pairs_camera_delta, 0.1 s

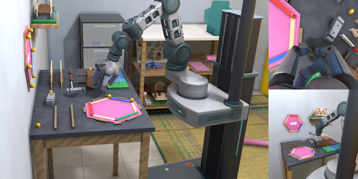R -163 -7 1663, -38 85 36, -8 -42 91, 12, tips 0 -19 157, 20 0 157, 0 12 157, 24 0 98. Camera 1442, 4 -93 -38

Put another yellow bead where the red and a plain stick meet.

position x=+0 y=-16 z=-28 rotation rx=+0.1 ry=-1.5 rz=-0.6 grip=-12 thumb thumb_x=+0 thumb_y=+1 thumb_z=-1 index index_x=-1 index_y=+0 index_z=+0 middle middle_x=+0 middle_y=-2 middle_z=-1 ring ring_x=+0 ring_y=+0 ring_z=+0
